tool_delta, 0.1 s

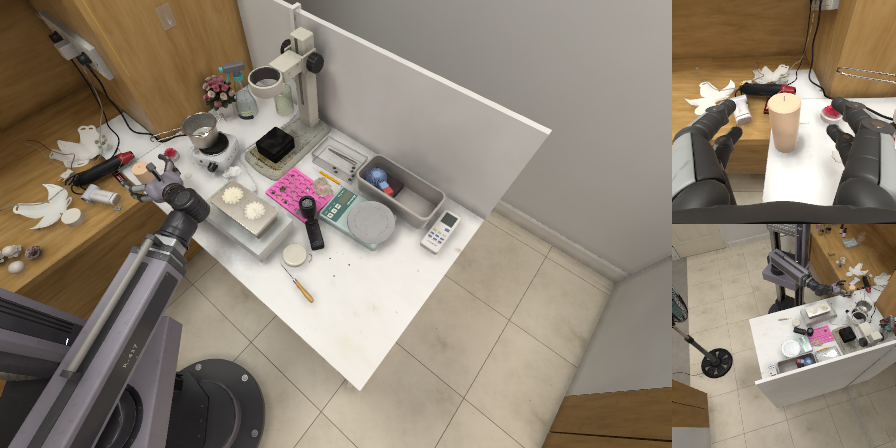R -551 771 610, -75 26 61, 64 0 77, 107, tips 18 -62 147, 18 61 147, -18 61 147, -18 -61 147. Camera 886, 0 87 50, 100 0 0

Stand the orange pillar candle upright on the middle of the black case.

R481500505500502500501t500500500i500500500m500500500r500500500
